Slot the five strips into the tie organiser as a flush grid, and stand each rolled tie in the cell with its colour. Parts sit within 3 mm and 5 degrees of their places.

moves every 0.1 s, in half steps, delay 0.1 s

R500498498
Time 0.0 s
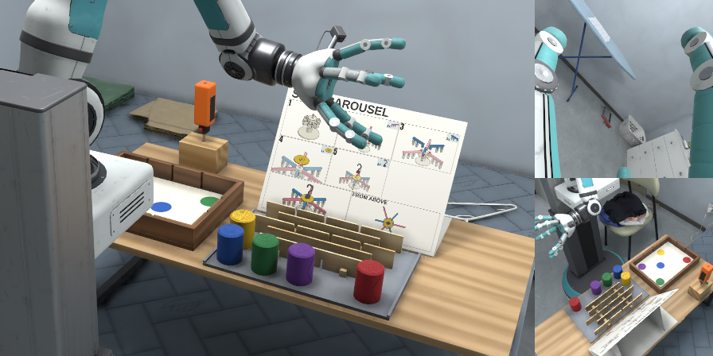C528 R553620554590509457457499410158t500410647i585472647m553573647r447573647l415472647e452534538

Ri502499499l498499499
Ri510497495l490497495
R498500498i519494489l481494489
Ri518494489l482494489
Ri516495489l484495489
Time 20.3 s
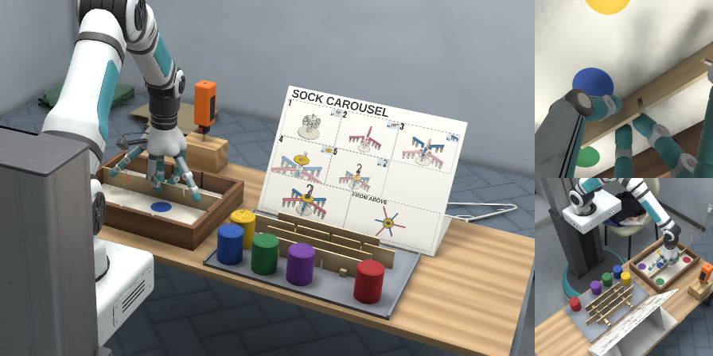C528 R452721662497600500539501592019t500483647i611464631m510514647r490514647l389464631e440598581

R509444491510508497500
R520438484521520495500
R531442478525532495500
R539454475527540497500
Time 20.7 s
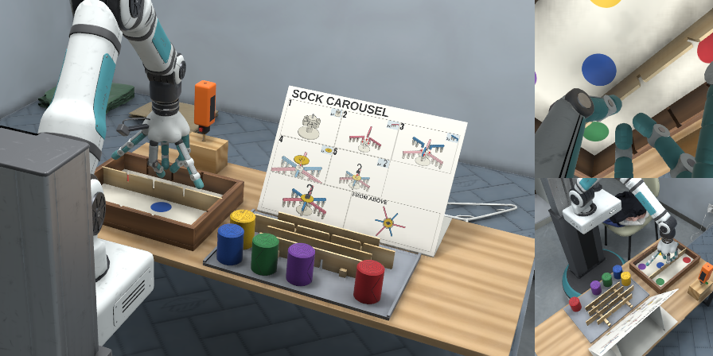C528 R455709661500599511549490587019t500483647i613463629m510514647r490514647l387463629e440590573

R546464473526546499500
R548470472526548501500
R548476470524548503500
R550478470522546505500
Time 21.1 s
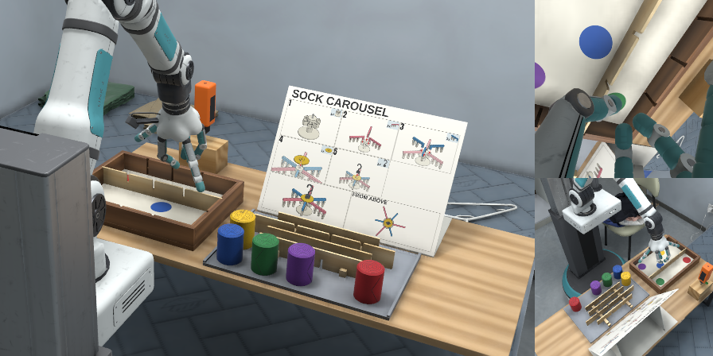C528 R465702656507595530575475561019t500483647i613463629m510514647r490514647l387463629e440581560

R550482470519548506500
R550484472519548510500
R552486472519548512500
R554486471517548512500
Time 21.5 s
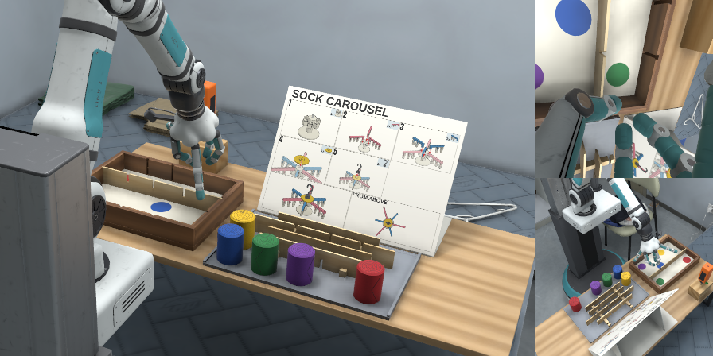C528 R476698650514591540593475525019t500483647i613463629m510514647r490514647l387463629e441577551

R552488470515548512500
R552490470514548514500
R552492470512548516500
R554494471512548516500
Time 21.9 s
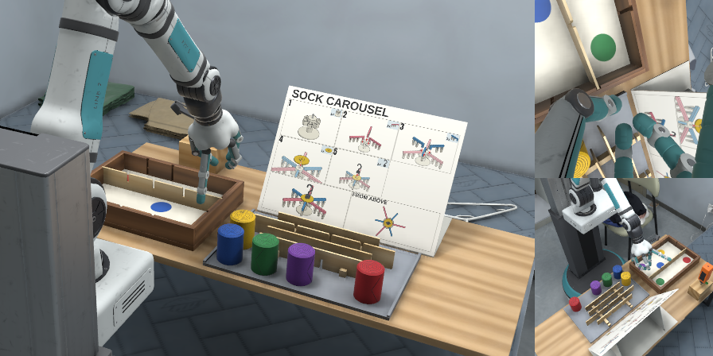C528 R488696644520588544598485486019t500483647i613463629m510514647r490514647l387463629e443575546

R554494471510548515500
R552494470510548517500
R552494470510548517500
R554496471508548517500
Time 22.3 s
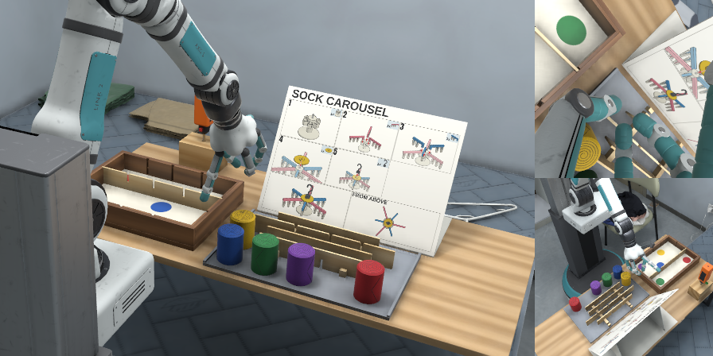C528 R500695638524587543587500451019t500483647i613463629m510514647r490514647l387463629e445575544

R554498471508548517500
R552500472508548517500
R552500472508548517500
R552502470506548517500
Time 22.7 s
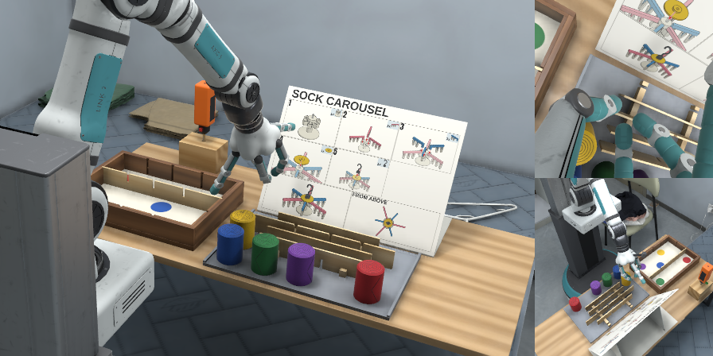C528 R512695632527588538562514423019t500483647i613463629m510514647r490514647l387463629e449575544

R552502470506548517500
R554504473506548517500
R554506473506548517500
R552508472506550515500
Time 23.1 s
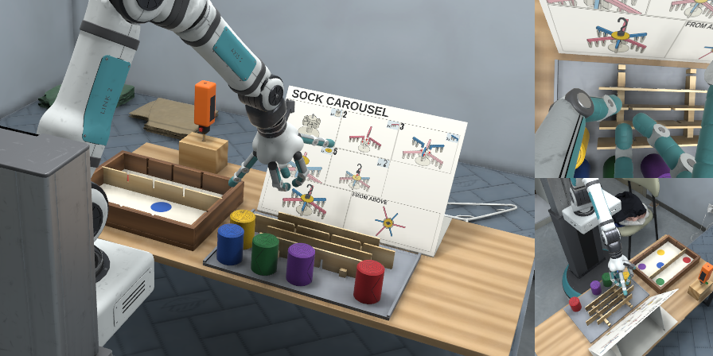C528 R524696626528591532527525407019t500483647i613463629m510514647r490514647l387463629e453577545

R552510472506550515500
R552514472506548517500
R548518474506546517500
R543522475504542515500
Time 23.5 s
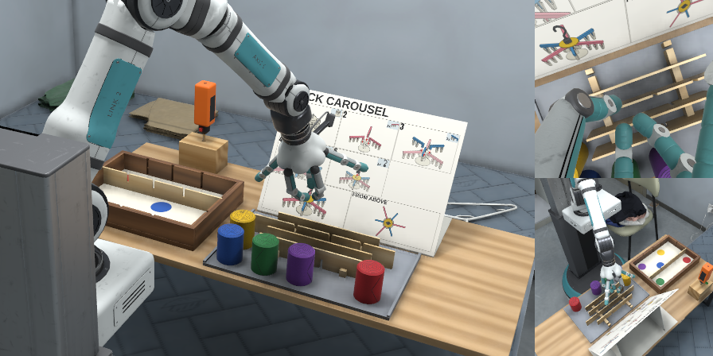C528 R536699621527593526487530405019t500483647i613463629m510514647r490514647l387463629e460580547

R534528482503532510500
R524530487501522508500
R511518493
hold
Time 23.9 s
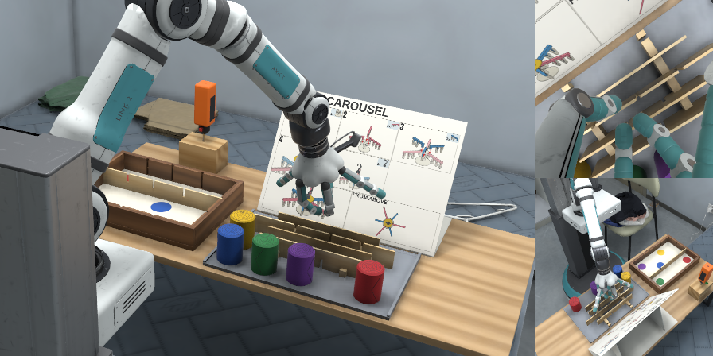C528 R543706617524595521464529411019t500483647i613463629m510514647r490514647l387463629e467584550

R496498498500500500500
hold
R500500498
R500506500497500506500
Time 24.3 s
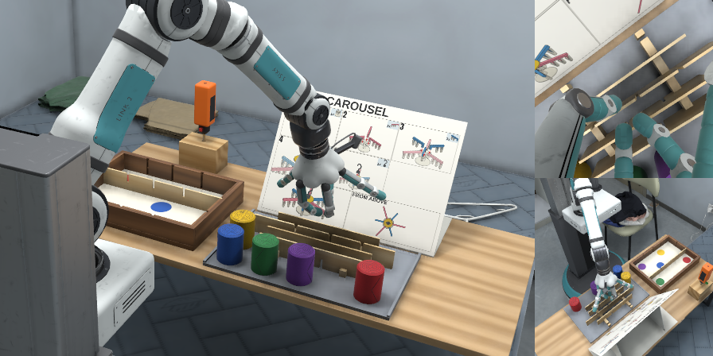C528 R543706617524595521464529411019t500483647i613463629m510514647r490514647l387463629e467584550

R500514500493500509500
R500518498489500511500
R498516500488500513500
R500514500488500515500
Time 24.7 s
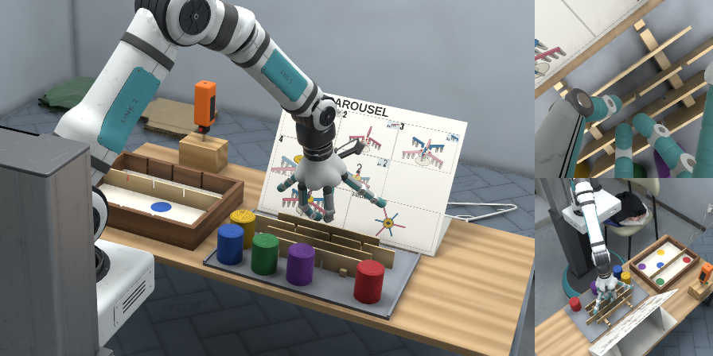C528 R542709617517597515462521410019t500483647i613463629m510514647r490514647l387463629e470587552

R500516500488500515500
R500516500488500515500
R498518500488500515500
R498524498488500513500
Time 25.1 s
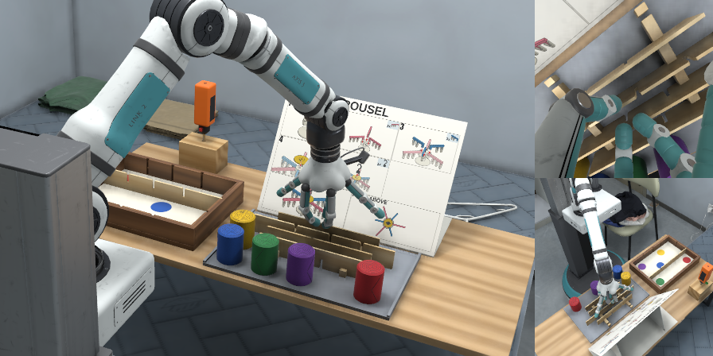C528 R542713617506600506461508408019t500483647i613463629m510514647r490514647l387463629e475593557

R498530498491500509500
R500532500495500505500
R500530500
R498518498
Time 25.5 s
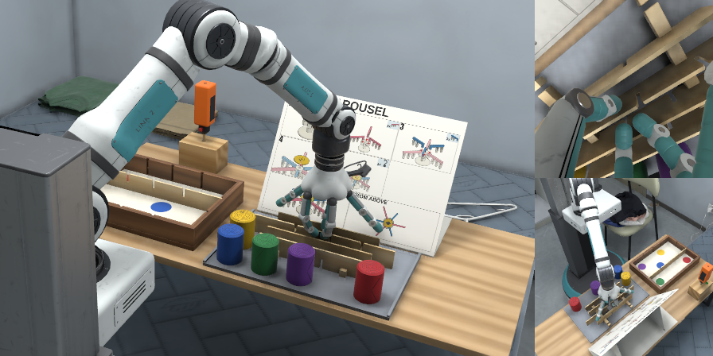C528 R542720617500600500460500408019t500483647i613463629m510514647r490514647l387463629e479599561

hold
hold
hold
hold
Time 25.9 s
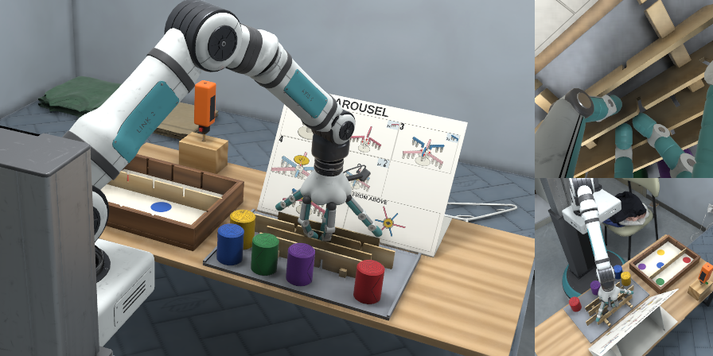C528 R542722617500600500460500408019t500483647i613463629m510514647r490514647l387463629e480600561

Rt500503500m498498500r502498500
Rt500505500m497496500r503496500
Rt500505500m497495500r503496500
Rt500505500m497495500r503495500
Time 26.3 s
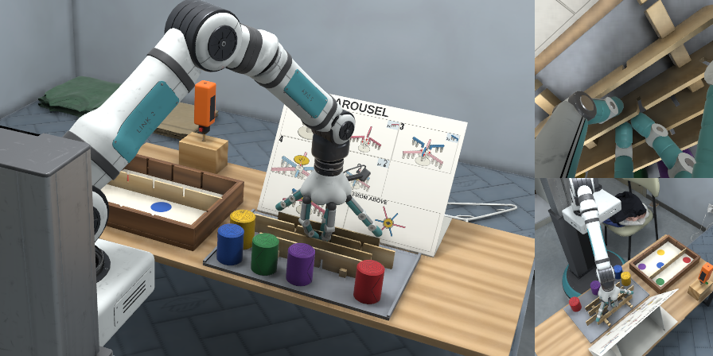C528 R542722617500600500460500408013t500486647i613463629m509512647r491512647l387463629e480600561

Rt500505500m497495500r503495500
Rt500505500m496495500r504495500
Rt500505500m495494502r505494502
Rt500502498m496495500r505495500
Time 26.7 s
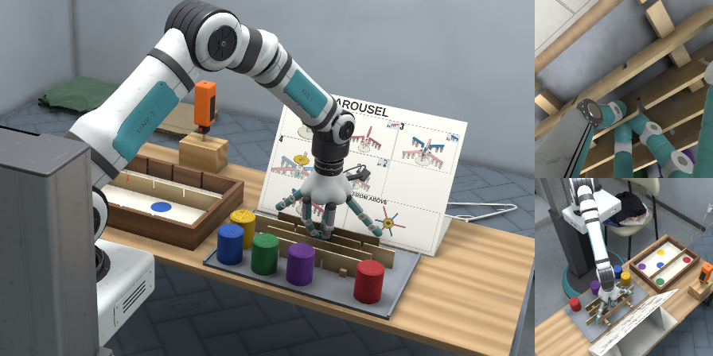C528 R542722617500600500460500408004t500491648i613463629m507508649r493508649l387463629e480600561

Rt500505496i498500501m495495494r505495494l502501501
Rt500507495i494502505m494492490r506493491l506502505
R500496500i494502505m495495491l506502505
R500484500t500507496i494502505m495495494l506502505
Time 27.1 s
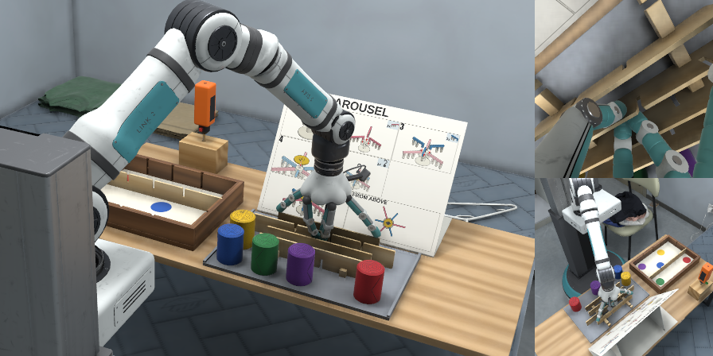C528 R542722617500600500460500408002t500491647i609464632m506507648r494507648l391465632e480600562

R498470498i494502505m495495496r505495495l506502505
R498456498i494502505l506502505
R498446498i494502504l506502504
R500436498i494502504m496494496l506502504
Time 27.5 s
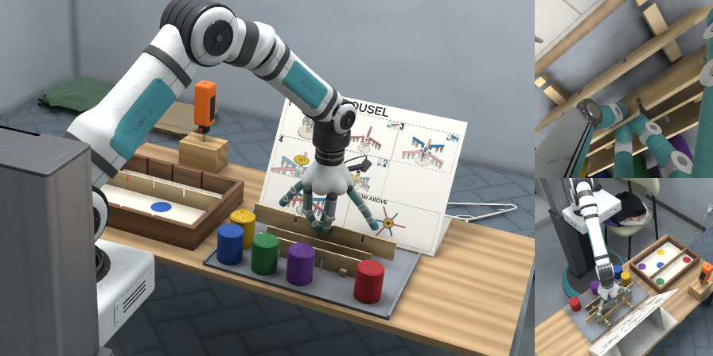C528 R542715617500600500460500408003t500492646i603467638m506508648r494508647l397467638e478597560

R500434498i494502504l506502504
R500440500i493502504l506502504
R498454500
R498476498
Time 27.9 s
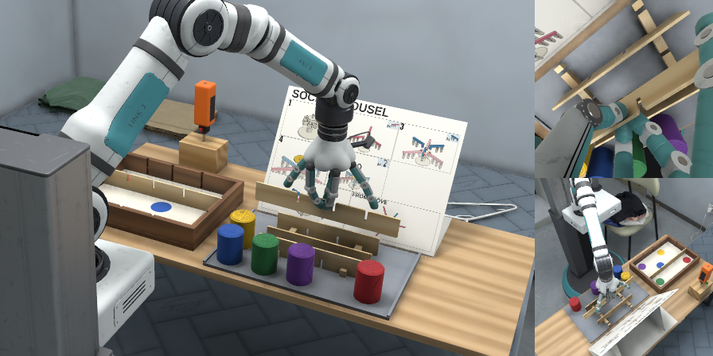C528 R542702617500600500460500408003t500492646i595469642m507508648r494508647l405469643e475593557

Ri497501501m496495497r505493496l501500500
Ri497501501
hold
R496496500500498500500i498501501m495495496r505493495l502501501
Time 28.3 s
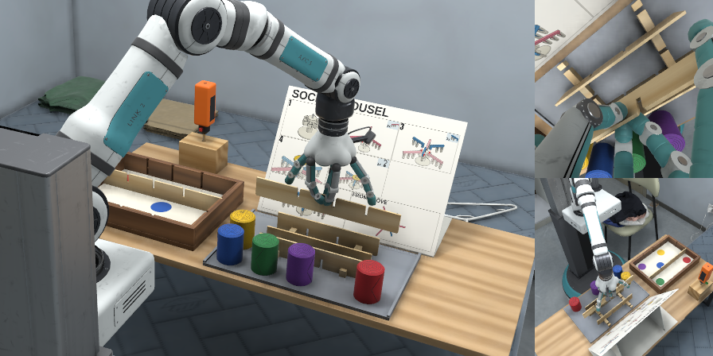C528 R542700617500600500460500408003t500492646i591470644m507508648r494508648l407470643e474592556

R486494502504490499500
R475492505508478497500l503501501
R465492508510468497500
R456494511512462498500m495494496r506494496l502501501
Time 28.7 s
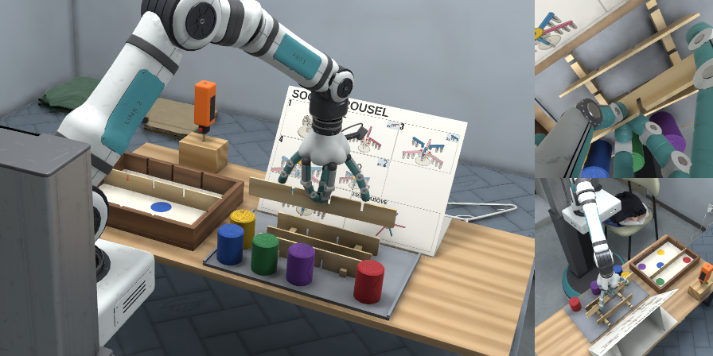C528 R538699618501600504472504404003t500492646i589471645m506508647r494508647l409471644e472589555

R448496514512454498500
R444494515510448499500
R441494517508446501500
R441496517506446503500
